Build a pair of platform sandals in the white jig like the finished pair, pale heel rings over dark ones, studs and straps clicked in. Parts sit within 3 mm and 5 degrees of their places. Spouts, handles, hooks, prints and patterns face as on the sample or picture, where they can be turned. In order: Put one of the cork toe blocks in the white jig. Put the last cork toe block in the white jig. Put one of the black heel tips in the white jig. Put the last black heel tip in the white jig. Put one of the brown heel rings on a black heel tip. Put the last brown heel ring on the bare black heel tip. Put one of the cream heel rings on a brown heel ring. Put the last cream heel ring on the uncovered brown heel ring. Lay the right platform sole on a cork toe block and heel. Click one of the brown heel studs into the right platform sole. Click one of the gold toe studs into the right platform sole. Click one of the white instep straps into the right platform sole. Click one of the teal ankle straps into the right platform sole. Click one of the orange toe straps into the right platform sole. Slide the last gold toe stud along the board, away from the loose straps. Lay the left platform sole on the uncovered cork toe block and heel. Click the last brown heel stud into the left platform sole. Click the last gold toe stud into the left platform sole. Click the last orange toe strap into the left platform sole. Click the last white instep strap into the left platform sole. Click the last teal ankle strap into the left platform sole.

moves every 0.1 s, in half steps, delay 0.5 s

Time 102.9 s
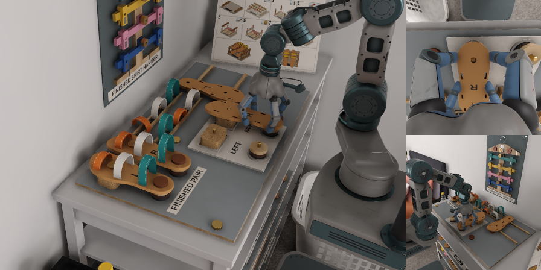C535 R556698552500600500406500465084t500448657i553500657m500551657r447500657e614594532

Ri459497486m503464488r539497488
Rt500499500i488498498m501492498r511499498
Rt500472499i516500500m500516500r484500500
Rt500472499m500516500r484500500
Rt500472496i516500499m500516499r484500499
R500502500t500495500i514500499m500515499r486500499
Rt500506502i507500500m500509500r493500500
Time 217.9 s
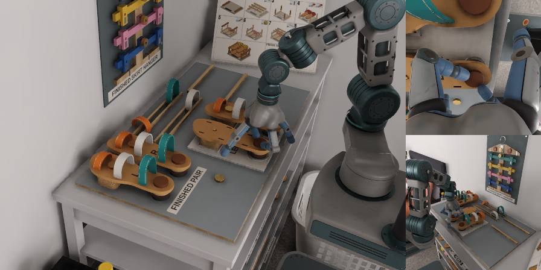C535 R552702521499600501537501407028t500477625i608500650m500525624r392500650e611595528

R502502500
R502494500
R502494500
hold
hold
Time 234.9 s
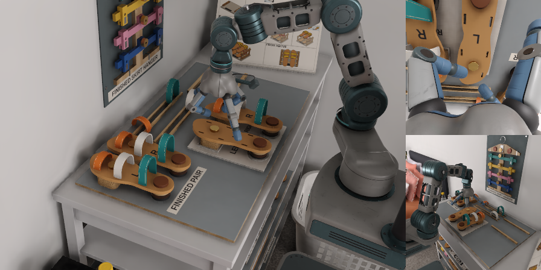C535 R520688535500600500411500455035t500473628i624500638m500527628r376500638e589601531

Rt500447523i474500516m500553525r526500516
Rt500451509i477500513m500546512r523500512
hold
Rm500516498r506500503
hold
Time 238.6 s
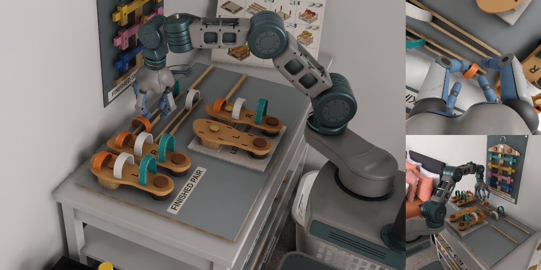C535 R473691546498599513438509422034t500474657i535500657m500527658r444500657e544618525

hold
hold
hold
hold
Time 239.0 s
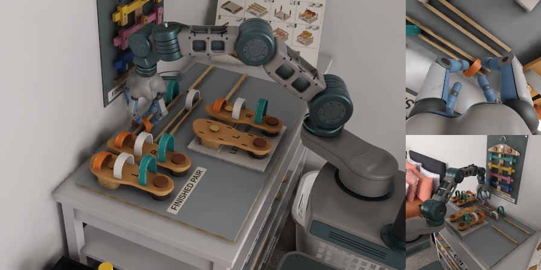C535 R469696547498599515440510421034t500474657i535500657m500527658r444500657e539622524

R500518502494498506500
R500534502489498511500e535516542
R504534504490498509500e528520534
R500526500e511512515
R498516496
hold
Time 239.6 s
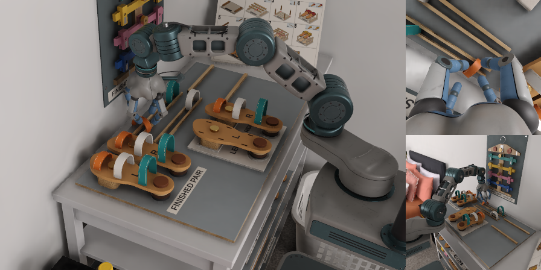C535 R468696547497599515440510420034t500474657i535500657m500527658r444500657e539622524

R502500502
hold
Ri494500501r510500500
hold
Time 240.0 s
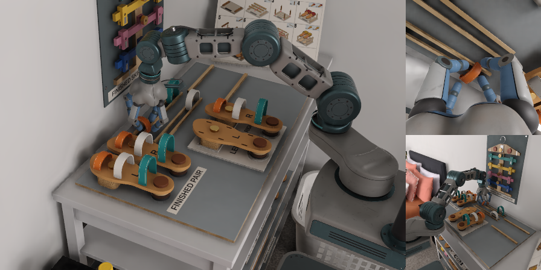C535 R468703547492599510441503419034t500474657i535500657m500527658r444500657e544625530

Ri494500501
Ri494500501r504500500
Ri494500501
Ri494500501
Ri494500501
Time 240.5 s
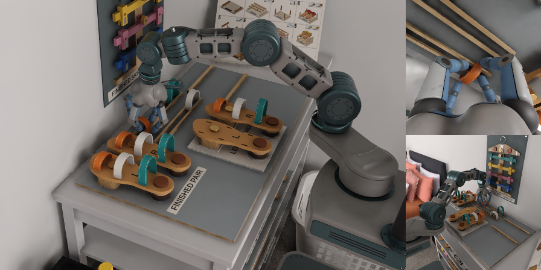C535 R469703547492599510441503419034t500474657i534500657m500527658r446500658e544625530

Ri493500500r502500499
Ri493500500r504500499
Ri492500499r506500499
Rr508500499
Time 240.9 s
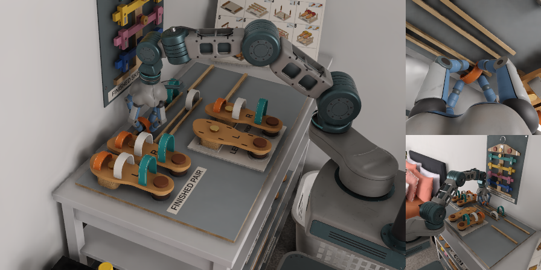C535 R469703547492599510441503419034t500474657i526500659m500527658r454500658e544625530

Rr510500499
Rr511500498
R500500502
R500492502
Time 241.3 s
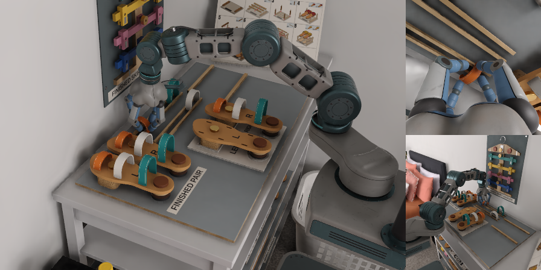C535 R469703547492599510441503419034t500474657i521500661m500527658r453500658e544625530

R502480500500502500500
R512462495500510500500
R527452490500520500500
R547456487500536498500
R559466484500550496500
R561476482500558494500
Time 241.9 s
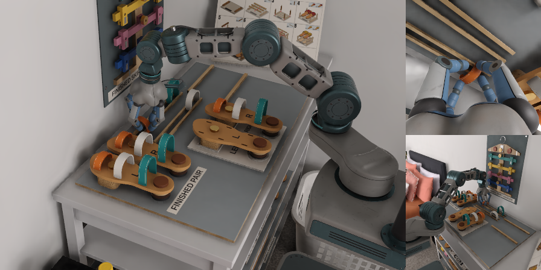C535 R469702547492599510441503419034t500474657i522500662m500527658r454500658e544625530

R557482483502560496500
R553486485502560496500e525492490
R551488485500560494500e522496495
R551488485500560494500e522494495
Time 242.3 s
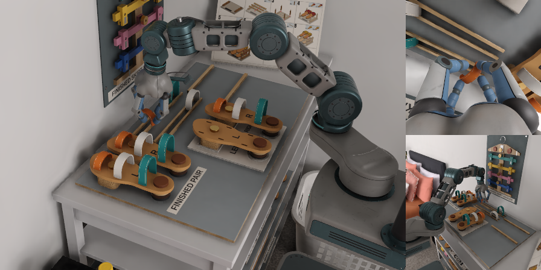C535 R476693545494599511426503433034t500474657i523500662m500527658r455500658e551617528

R553488483500560494500
R557486483500560496500
R559486484500558496500
R563494484500552496500
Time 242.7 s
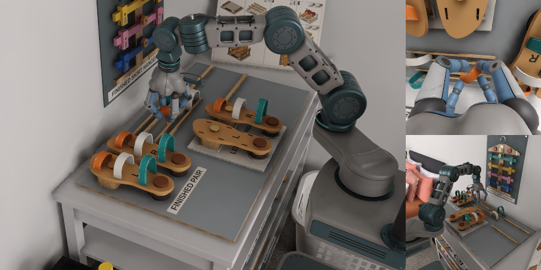C535 R488689541502599512404506471034t500474657i523500662m500527658r455500658e557614526

R561506484500544496500
R541514489500526498500
R520518495498510498500
R504514498
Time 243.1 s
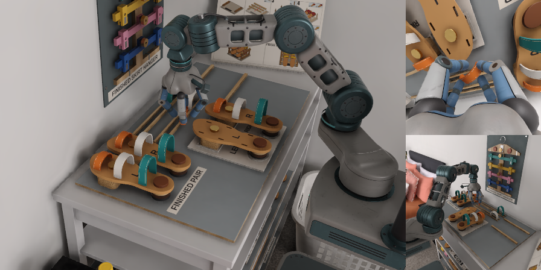C535 R499686538509599510401508510034t500474657i523500662m500527658r455500658e562613526

R502506500
hold
hold
hold
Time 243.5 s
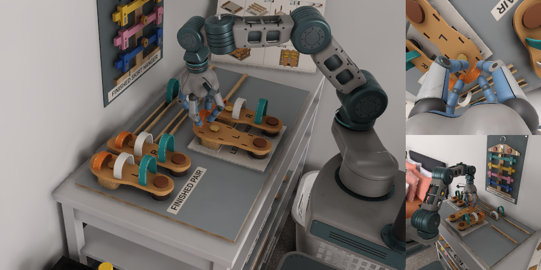C535 R511687535513599507409510540034t500474657i523500662m500527658r455500658e571614527

hold
hold
R502502502500500508500
R504504502501500514500e538512500
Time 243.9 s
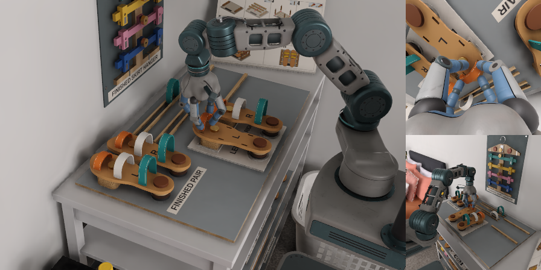C535 R511689535514599506409511541034t500474657i523500662m500527658r455500658e572615527

R508506502501500514500
R504510500501500510500
R500510500
R500510502
Rr499500500
R500508500
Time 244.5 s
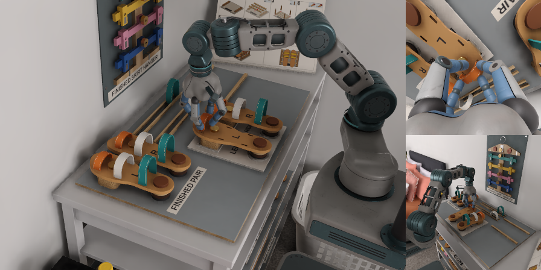C535 R512689535509599506409506541034t500474657i523500662m500527658r455500658e576616527

Rr501500500
Rr503500500
Rr506500501
Rr508500501
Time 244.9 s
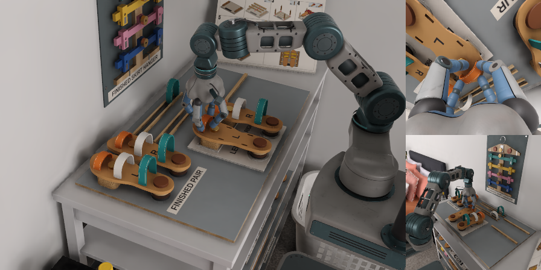C535 R512691535505600507409502541034t500474657i523500662m500527658r455500657e580617527

hold
R500506502
R500504502r502500499
Rr503500498
R500504500
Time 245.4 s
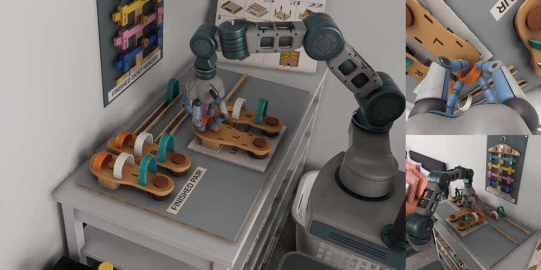C535 R512691535505600507409501541034t500474657i521500662m500527658r452500657e580617527

R500502500r506500497
R498502500r508500498
R498502498r510500499
hold
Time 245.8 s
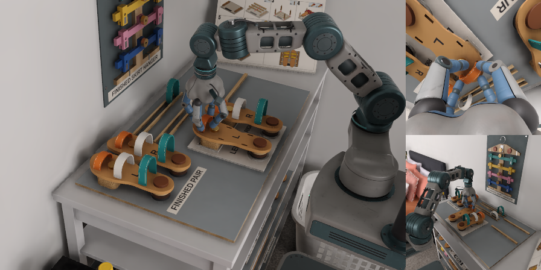C535 R512691535505600507409501541034t500474657i522500662m500527658r453500658e579617527

hold
R500504500
R500506500r502500500
R500506500r504500501
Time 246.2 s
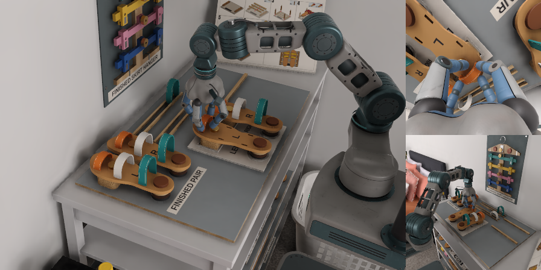C535 R512691535505600507409502541034t500474657i521500662m500527658r453500656e579617527

Rr506500501
R500508502r509500501
Rr511500500
Rr512500499
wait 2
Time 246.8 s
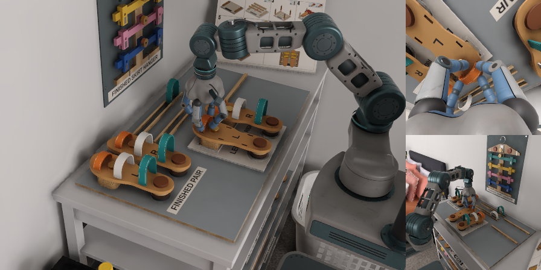C535 R512691534505600507409502541034t500474657i521500662m500527658r452500658e579617527

R500498500
R500490500
hold
R500494500r500500497
R500498500r497500497
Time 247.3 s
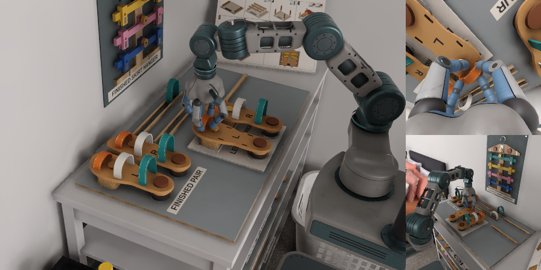C535 R512691535505600507409501541034t500474657i522500662m500527658r454500659e579617527

Rr496500497
Rr501500498
Ri494500498r507500499
Rr510500500
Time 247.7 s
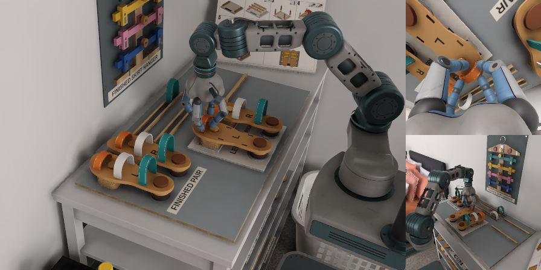C535 R512690535505600507409502541034t500474657i523500662m500527658r455500659e579616527

hold
hold
R498504496r505500501
R498506494r508500501
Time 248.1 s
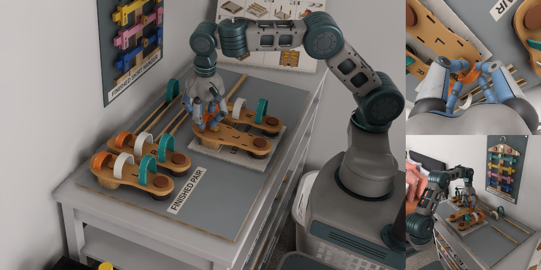C535 R512689535505600507409502541034t500474657i519500661m500527658r449500656e580616527

R498504494r510500500
Rr512500499
Rr514500497
hold
